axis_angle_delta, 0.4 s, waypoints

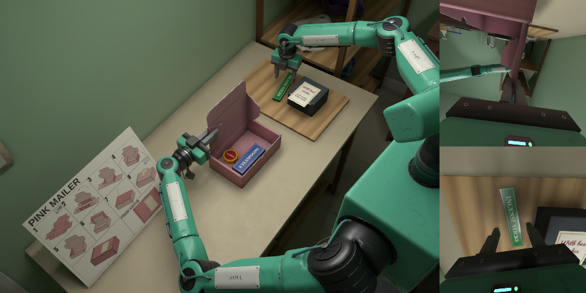R 724 -421 71, 0 1 -100, -96 -27 0, 59. L 679 29 179, 2 -100 0, 100 2 0, 7. Base. Camera 11 596 1253, 45 -40 -80, -72 -69 -6

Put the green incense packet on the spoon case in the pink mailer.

right position: 0.0 0.0 -4.8; rotation: -0.78 -0.62 -0.11 0.4
left position: 0.0 0.0 -0.1; rotation: 0.99 0.11 -0.10 0.2; gripper: 0.0
base: 0.0 0.0 0.0
